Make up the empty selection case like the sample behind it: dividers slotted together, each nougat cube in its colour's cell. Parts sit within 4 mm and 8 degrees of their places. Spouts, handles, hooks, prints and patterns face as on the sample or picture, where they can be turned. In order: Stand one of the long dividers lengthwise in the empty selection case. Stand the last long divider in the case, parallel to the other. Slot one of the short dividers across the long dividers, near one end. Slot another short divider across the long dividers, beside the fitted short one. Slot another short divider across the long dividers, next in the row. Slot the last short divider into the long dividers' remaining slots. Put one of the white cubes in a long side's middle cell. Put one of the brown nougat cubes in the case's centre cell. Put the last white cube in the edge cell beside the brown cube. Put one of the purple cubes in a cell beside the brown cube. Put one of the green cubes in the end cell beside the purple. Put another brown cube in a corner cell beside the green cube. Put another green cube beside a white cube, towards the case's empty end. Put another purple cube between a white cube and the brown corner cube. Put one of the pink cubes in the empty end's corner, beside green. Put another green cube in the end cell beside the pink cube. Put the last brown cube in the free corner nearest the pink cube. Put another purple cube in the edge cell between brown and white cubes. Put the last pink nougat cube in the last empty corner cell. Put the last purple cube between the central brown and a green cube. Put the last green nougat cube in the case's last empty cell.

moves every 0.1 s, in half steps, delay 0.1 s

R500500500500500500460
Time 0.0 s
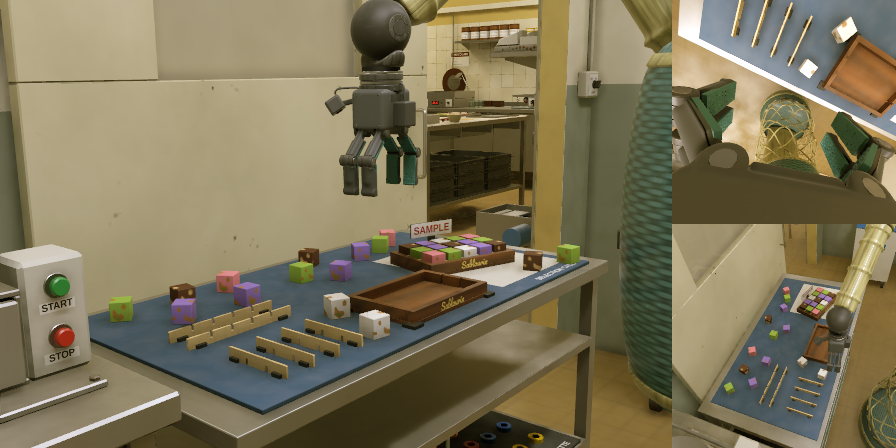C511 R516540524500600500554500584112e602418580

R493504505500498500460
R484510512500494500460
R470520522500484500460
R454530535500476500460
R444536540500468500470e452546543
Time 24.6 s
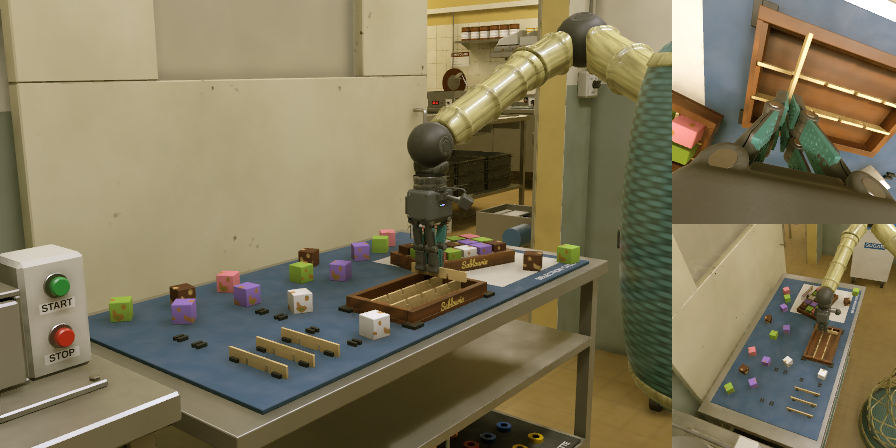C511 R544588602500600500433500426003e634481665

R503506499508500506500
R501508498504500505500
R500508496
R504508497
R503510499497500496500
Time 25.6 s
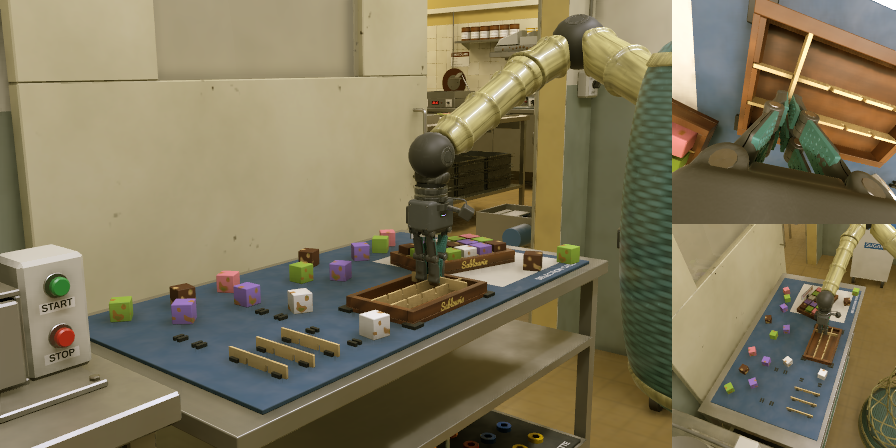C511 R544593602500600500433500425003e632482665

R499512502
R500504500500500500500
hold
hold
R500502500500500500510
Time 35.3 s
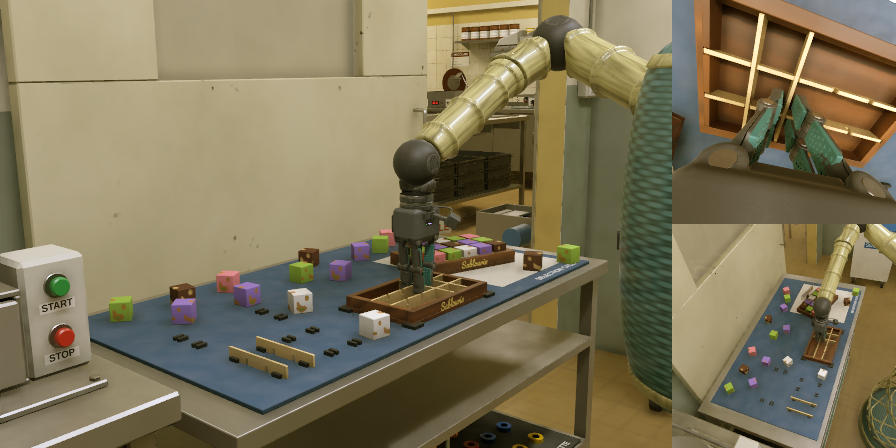C511 R537595594500600500433500426015e620483661

hold
hold
hold
R500486500500500500515
R496470495
R477458474
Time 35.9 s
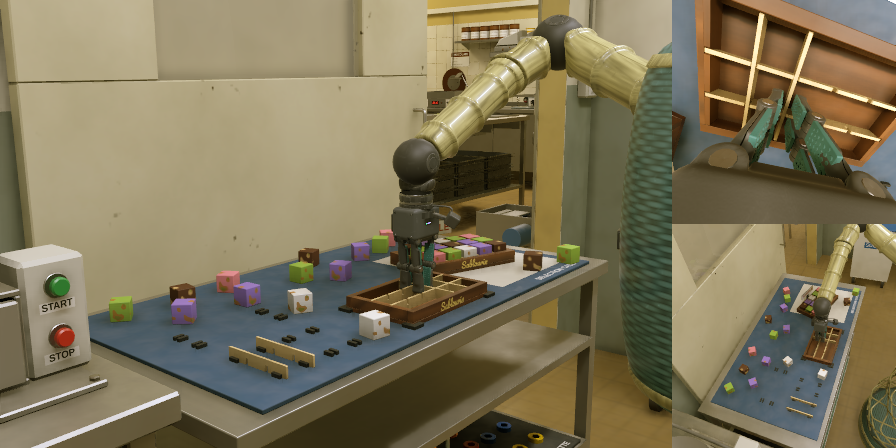C511 R536594594500600500433500426018e620482661

R455456449e452476472
R433468426e421482458
R423484411e399488446
R419494406e393492438
R417498406e395498433
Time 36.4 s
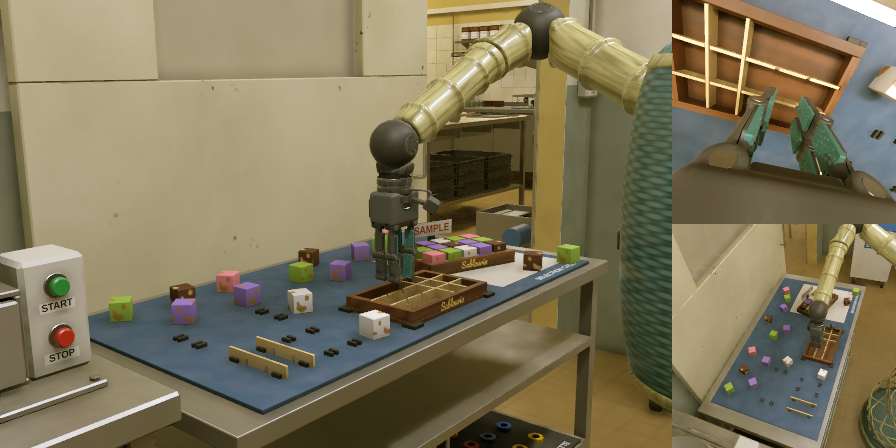C511 R523585579500600500433500426030e604476651

R418500404e401504431
R419500406e406508429
R419500406e411510425
R417500406e414514422
R417500406e420518421
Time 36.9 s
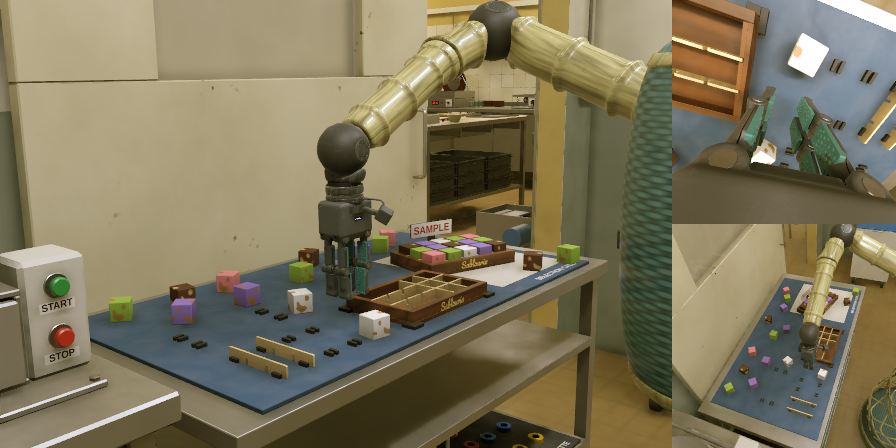C511 R501585553501600500433501426030e577477631

R418502408e424520418
R424504414e432522420
R431508422e441524428
R447512442e456522442
R464512461e472516463
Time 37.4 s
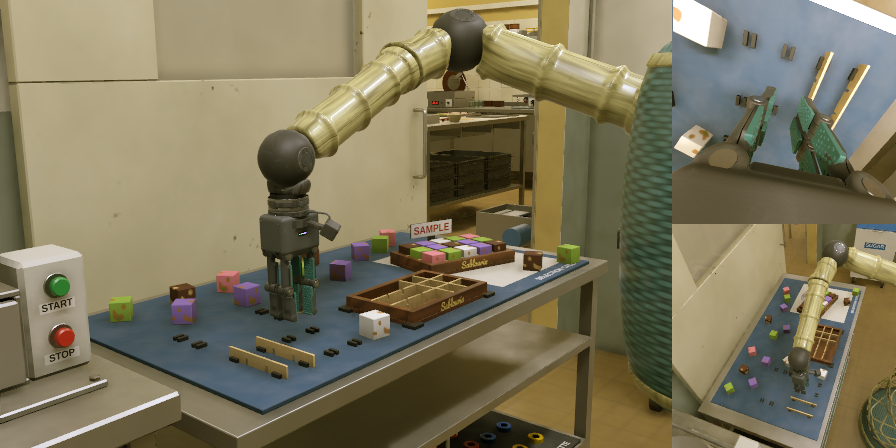C511 R480586528501600500433501426030e557483609

R481512481e485512481
R492508494e496506495
R498506499
hold
R500500500
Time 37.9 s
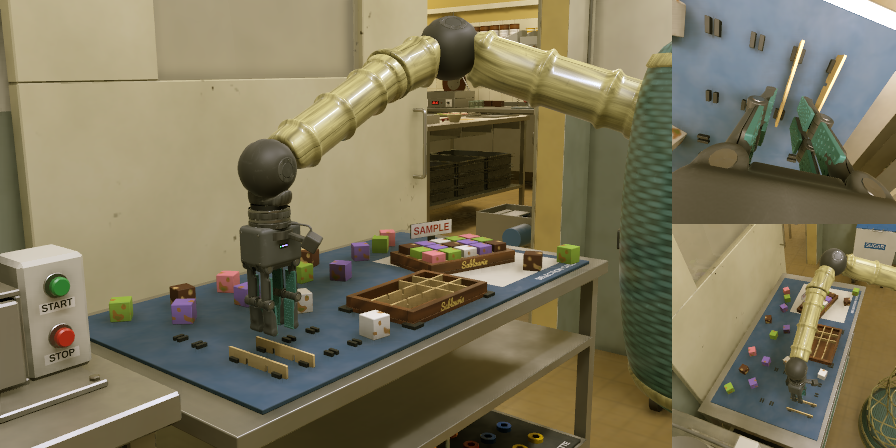C511 R474589523501600500433500426030e552486603

hold
hold
R500510500
R499522502
R499532502
R499536502
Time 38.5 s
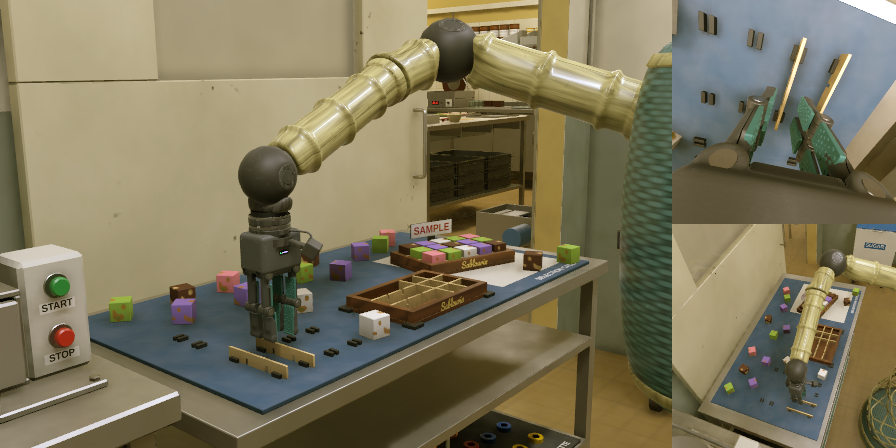C511 R474592523500600500433500426030e552487603

R500530500
R500518500e496514503
hold
hold
R500500500500500500470
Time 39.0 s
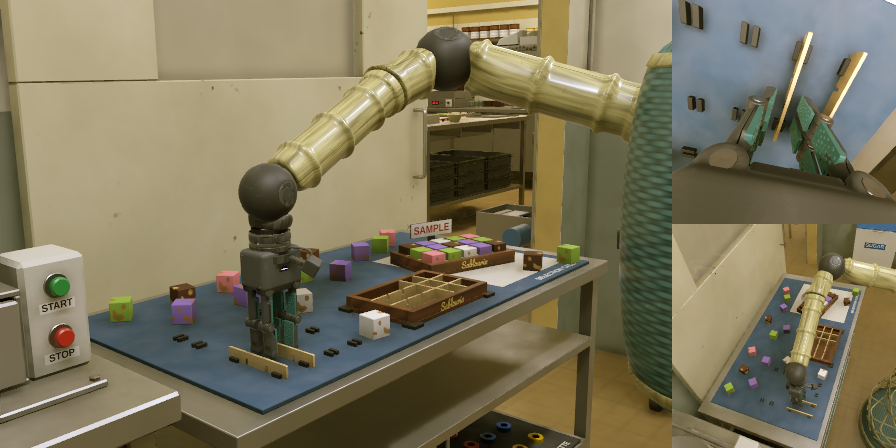C511 R474597523500600500433500426030e550491603

hold
hold
hold
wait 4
R502488501
R506472506
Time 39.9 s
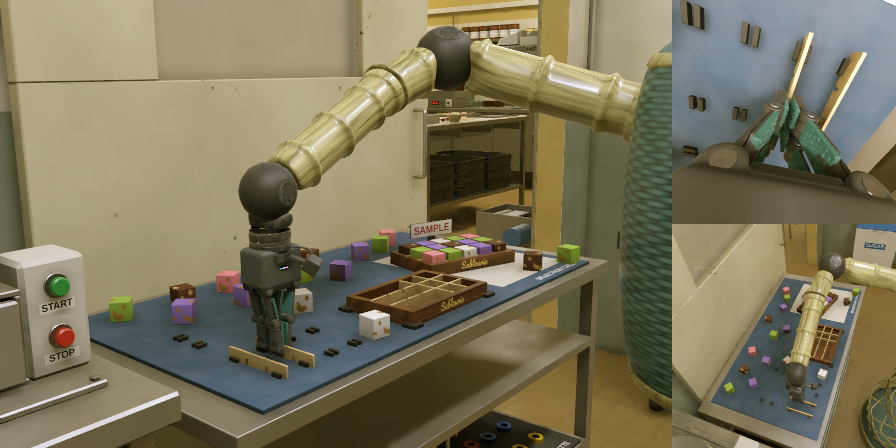C511 R474597523500600500433500426003e550491603

R523452524
R545442547e548458555
R563452572e563462577
R577474589e574468587
R584488597e580474588
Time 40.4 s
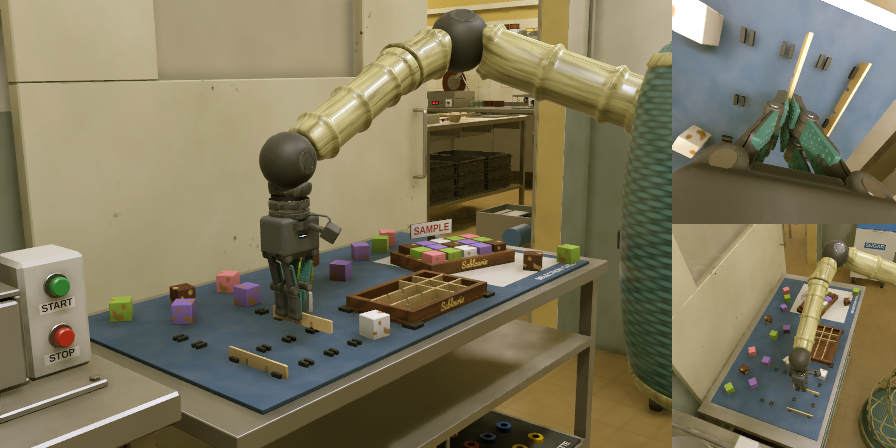C511 R483586533500600500433500426003e560482613

R587496596e584480586
R587500596e587486583
R586502598e591490580
R586502598e595492576
R585500595e599498573
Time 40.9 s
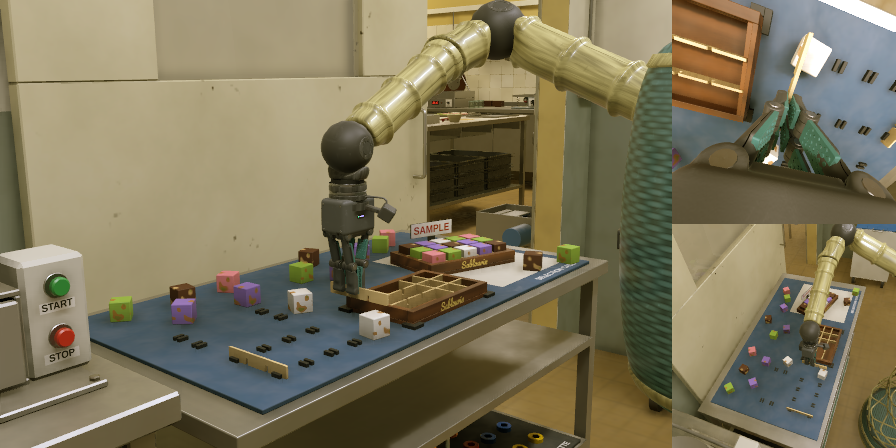C511 R506584559500600500433499426003e584476637

R581504591e597502565
R572508582e589502554
R556512564e570506542
R538514543e547508527
R520512522e522506514
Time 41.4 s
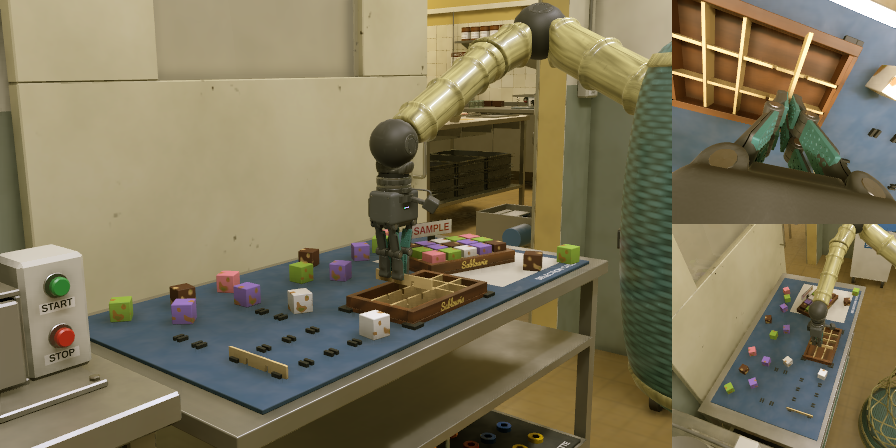C511 R526586582500600499433499426003e609477654

R509510509
hold
hold
hold
hold
hold
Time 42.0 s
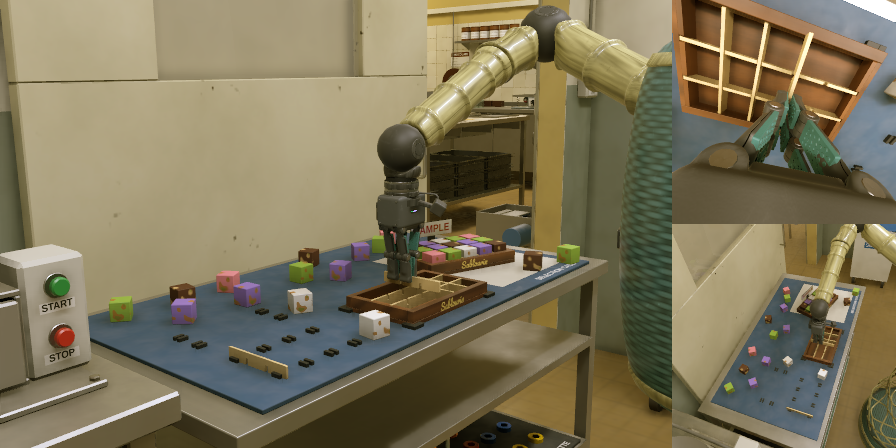C511 R529588586500600500433500426003e612478656

R500500500504500505500
R500502500507500508500
R501504498507500508500
R501506498504500505500
R504508497
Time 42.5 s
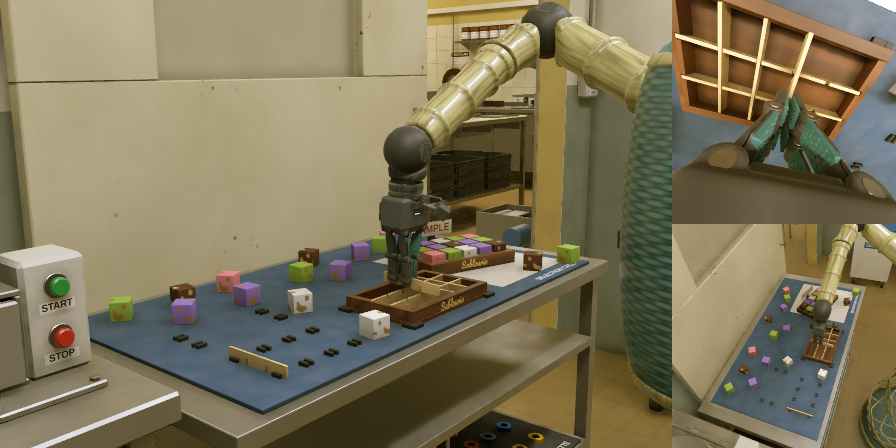C511 R529589586495600504433500426003e611476655

R504508497
R501508498496500498500
R498512499496500495500
R497518501495500493500
R497520501496500495500
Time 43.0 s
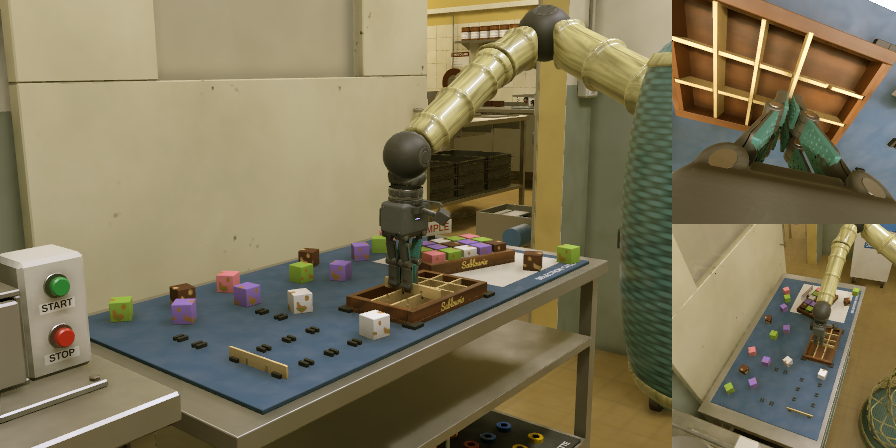C511 R529591585498600502433500426003e611478655

R499520502496500498500
R499518502e495516504
Re496512503
hold
hold
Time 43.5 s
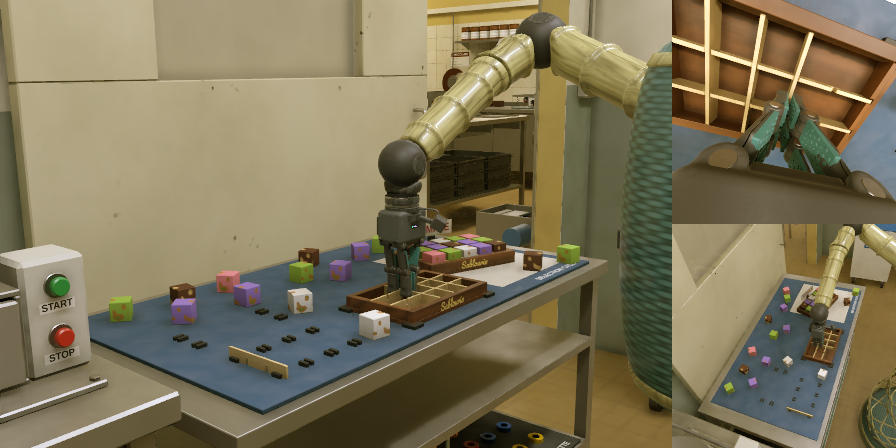C511 R529595586500600500433500426003e609481656

R500500500500500500510
R500500500500500500509
hold
hold
hold
hold
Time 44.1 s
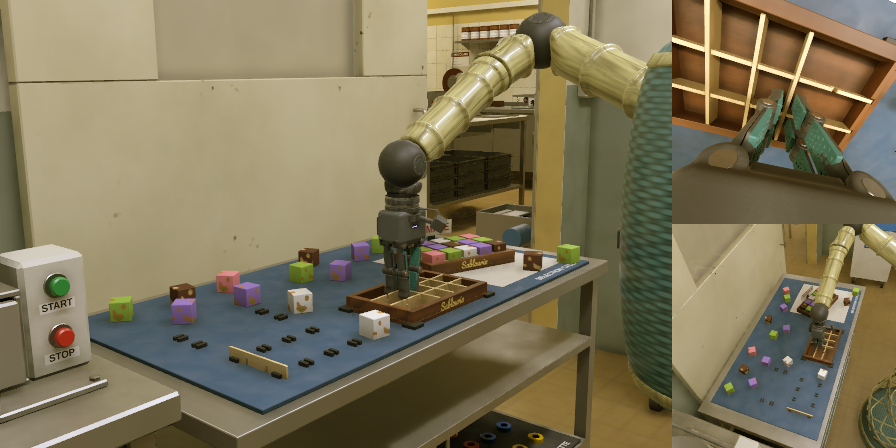C511 R529595586500600500433500426015e609481656

R498484499500500500515
R495470493
R477458472
R453456448e451480465
R432470423e421488449
